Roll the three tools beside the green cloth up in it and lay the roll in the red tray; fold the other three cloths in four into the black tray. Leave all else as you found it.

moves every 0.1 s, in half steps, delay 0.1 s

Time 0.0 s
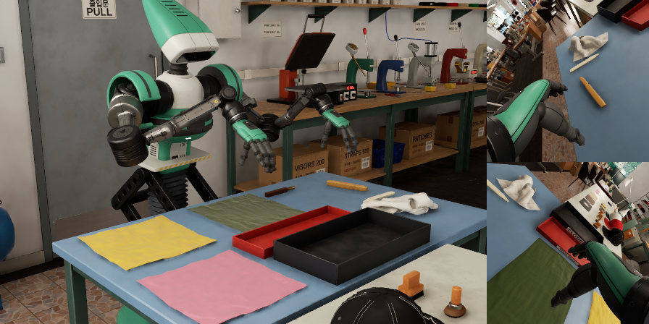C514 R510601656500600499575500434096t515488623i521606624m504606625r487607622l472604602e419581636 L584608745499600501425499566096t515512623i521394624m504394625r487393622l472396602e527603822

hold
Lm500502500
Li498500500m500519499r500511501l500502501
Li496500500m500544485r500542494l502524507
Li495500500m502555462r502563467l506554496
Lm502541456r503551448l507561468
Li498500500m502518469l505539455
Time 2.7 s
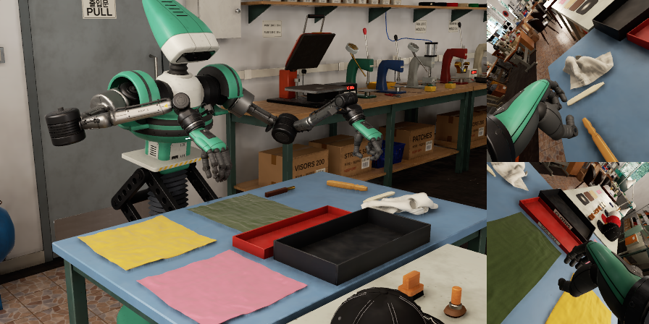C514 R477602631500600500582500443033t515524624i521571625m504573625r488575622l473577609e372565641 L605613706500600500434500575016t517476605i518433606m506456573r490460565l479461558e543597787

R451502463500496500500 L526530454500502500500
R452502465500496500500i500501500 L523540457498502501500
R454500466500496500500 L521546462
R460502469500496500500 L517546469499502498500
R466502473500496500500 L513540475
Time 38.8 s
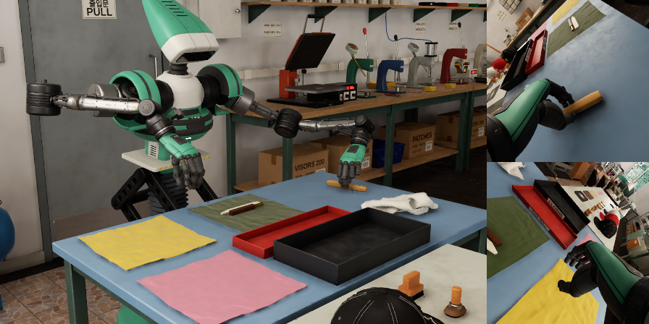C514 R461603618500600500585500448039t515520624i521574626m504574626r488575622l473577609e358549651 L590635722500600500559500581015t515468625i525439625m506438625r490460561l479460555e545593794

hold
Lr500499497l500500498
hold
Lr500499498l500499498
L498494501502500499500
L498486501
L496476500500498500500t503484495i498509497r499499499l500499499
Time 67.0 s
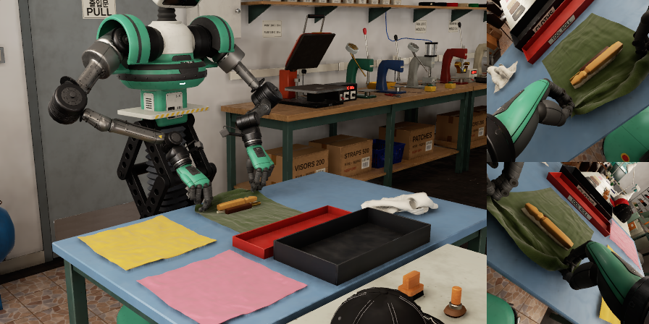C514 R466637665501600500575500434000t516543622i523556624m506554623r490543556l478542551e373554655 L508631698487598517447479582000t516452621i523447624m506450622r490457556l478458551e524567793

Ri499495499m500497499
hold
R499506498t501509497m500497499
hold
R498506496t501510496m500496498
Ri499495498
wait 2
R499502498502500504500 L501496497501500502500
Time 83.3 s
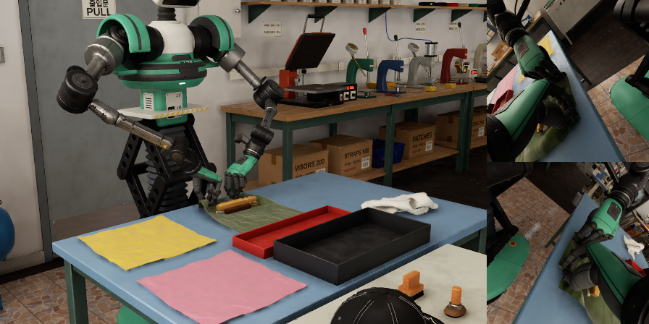C514 R470637675501600501576499565000t516544621i524557624m506557623r490543556l478542551e384544646 L493637696500600499576501565000t516456621i523443624m506444623r490458556l478459551e526565789

R498506501t501506498 L500508500
L500506500
R500506500 L500506500t501494498i499504499m500503499
R500506500t501507498 L497506499
hold
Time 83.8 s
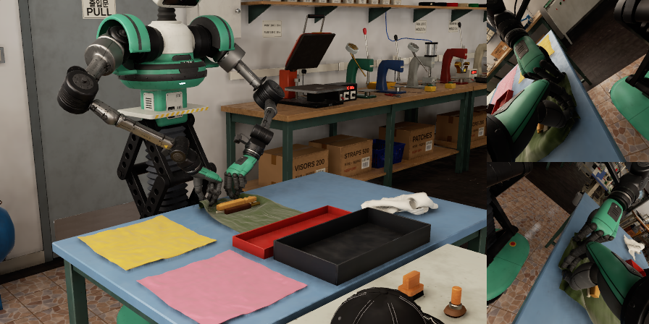C514 R470637676500600501576499565000t516543622i523556624m506556624r490543556l478542551e384544646 L493637696500600499576500565000t516456621i523444624m506445623r490457556l478459551e526565789

Rt501508497 L500508500m500503499
Ri499496499m500496499
hold
Li500504499
Ri499495499
Rt501509497 L501506502
R498502496 L501502502m500503499
R500498496m499496498 L502498499503500501500
R502492495501500502500t501510496i499495498 L503492497t501493498m500504499
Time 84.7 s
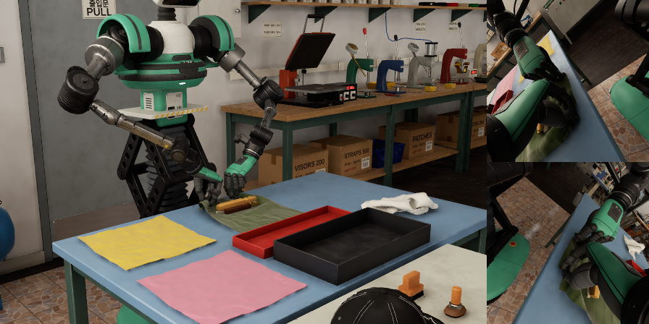C514 R470637676500600501576500565000t515543622i523555625m506555624r490543556l478542551e384544646 L493637696500600500576500565000t516457622i524445624m506445624r490457556l478459551e526565789

R504486494502500504500i499494498 L505486496503500503500
R504480494503498503500 L506480493503502503500i499505499m500504498
R506478493503498503500 L507478490503502503500t500492497
R509476490504500505500 L509476490506500504500
R512476488505500507500 L511476486506500504500i499506498m499505498
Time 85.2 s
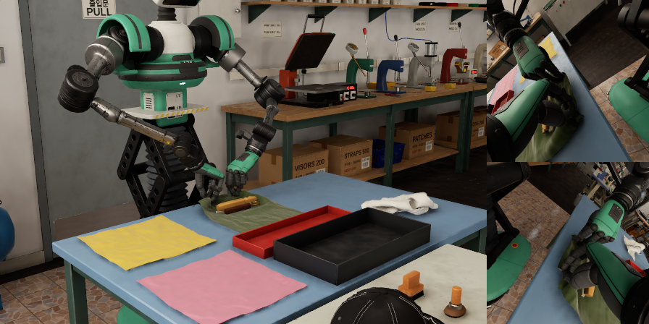C514 R472632674497600503576500565000t515543622i523555625m506554624r490543556l478542551e385543645 L494632694497600503576500565000t516457622i524445625m506446624r490457556l478459551e527564786

R513476485505500507500 L512474484507500506500
R514476483507500506500 L514476483507500506500
R516478482507500506500 L516478482507500506500t501491497
R517482479507500506500 L517482479507500506500
R519486479508500508500 L517486479508500508500
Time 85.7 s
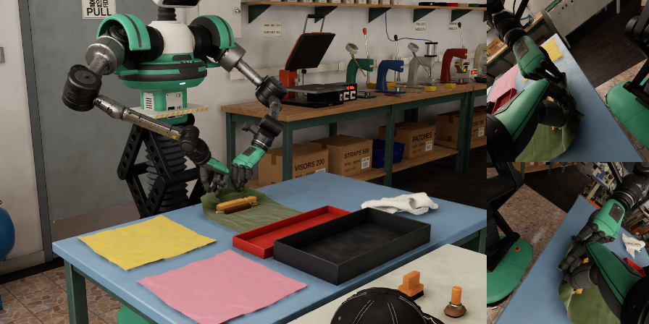C514 R475626670492599509576500565000t515543622i523555625m506554624r490543556l478542551e388542644 L498627690492599510576500565000t516457622i524445625m505446624r490457556l478459551e528562780

R518490477508500508500 L521488478508500508500
R521492478510500507500 L520490476508500508500
R522494475510500507500 L521492473509500505500
R522494475508500508500 L522494475509500505500
R522496475507500506500 L520498476507500506500
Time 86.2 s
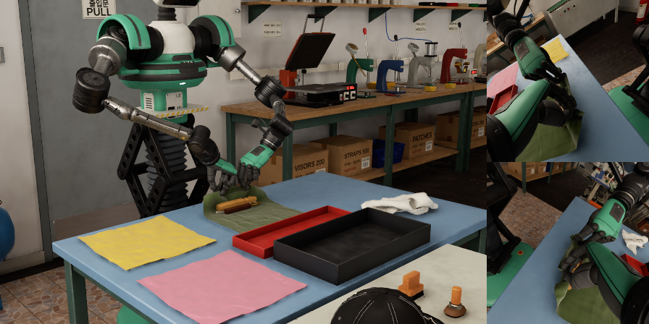C514 R480624664485598517576500565000t515543622i523555625m506554624r490543556l478542551e396544644 L503624684486598517576499565000t516457622i524445625m505446624r490457556l478459551e526560770

R520502476507500506500 L520502476507500506500
R520506476507500506500 L520506476507500506500
R521510478505500507500 L522510475507500506500
R519514479504500505500 L520514476506500504500
R517516479504500505500 L516516478506500504500
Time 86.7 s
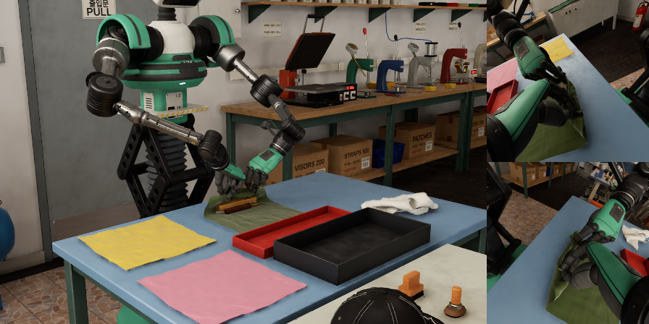C514 R485626658480595522576500565000t515543622i523555625m506554624r490543556l478542551e405547646 L509626678481595523576500565000t516457622i524445625m505446624r490457556l478459551e521557758

R514516483503500503500 L514518483
R511516486503500503500 L510518487503500503500
R507516490 L509518490
R506516493501500502500 L505516491503500501500
R505512496 L505512496
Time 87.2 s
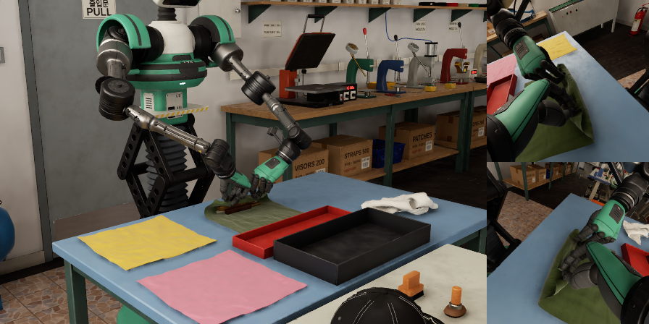C514 R488630655478594525576500565000t515543622i523555625m506554624r490543556l478542551e411550648 L511630674478594526576500565000t516457622i524445625m505446624r490457556l478459551e512552745

R505510496501500502500 L501510497
L502508499
R502504499 L501504502500500500500
Rt501505498i500497499m500498499 L501502502
Rt500501500i500499500m501500500
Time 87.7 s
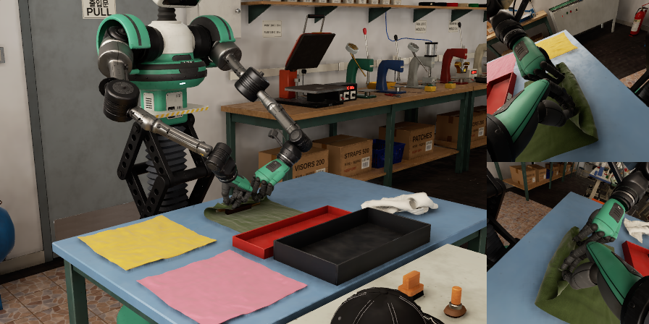C514 R489632654477594525576501565000t515542622i523554624m506554624r490543556l478542551e414551649 L511631674478594526576500565000t516457622i524445625m505446624r490457556l478459551e509550740

hold
Rr499500501
Rt501503499l501499501
Rm499499500
R498500501t500501500r500500501 Lt500493497i499505498m500504498r500501501l500500501
R497498499t500498501i500501500m500500501r501498503l501498502e498494496 L503500503t500499500i499502500m501501500r500500503l501501503
R497498497t500491501i501507500m500507501r501497505l501498505e498494495 Lt499510502i500494501m501493501r500502505l501502507e493492490
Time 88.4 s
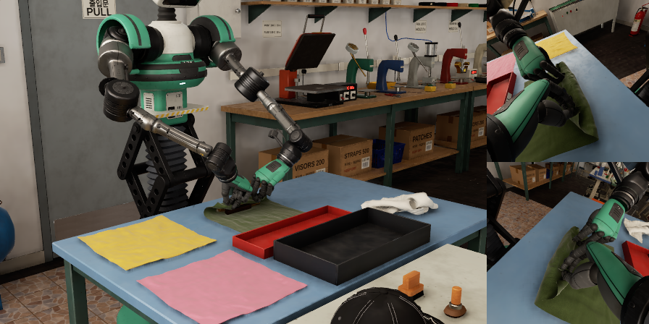C514 R488631654477594525576501565000t515541623i523555625m506555624r490542558l479541553e413550648 L512631674478594526576500565000t516457622i524445625m506446624r490457557l478459552e509550740

R496498495t500492501i501506501m500505501r500498507l500499504e498496496 L506500504m501494501r500502508l500502505e490490487
R494498496502500499500t500492501i501506501m500506501l500500503e497498497 L506498504t499512502i500492501m500492501l500501503e493494490
R493498494t500495500i500504500m500504500l500500502e497498497 L508498503i500492500r500501505l500500502e506500504
R494498492t500494500i500505500m500506500r500500502 L509498505t500505500i500495500m500495500r500500502
R494498492l500500502 L509496505t500504500i500497500m500496500l500500502e501500497
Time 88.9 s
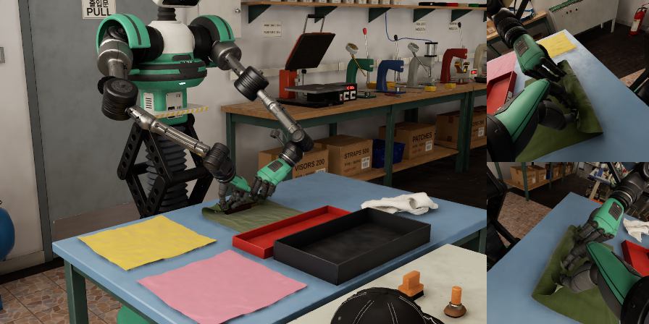C514 R487631652478594526576500565017t515531624i524563625m506564625r490540565l479539558e413550648 L513631675478594526576499565019t515470625i524435625m506437625r490460566l478461558e509549740

R494496492t500496500i500504500m500504500 L511496504t500504500i500498500m500496500e501496497
R492494492t500496500i500504500m500504500 L511494504t500504500i500497500m500496500e512502508
R491492491t500495500i500505500m500505500 L511492506t500504500i500496500m500496500e527510521
R493486488t500494500i500505500m500505500 L514486507t500505500i500495500m500495500e533508529
R492480486 L515480509t500504500i500496500e537508534
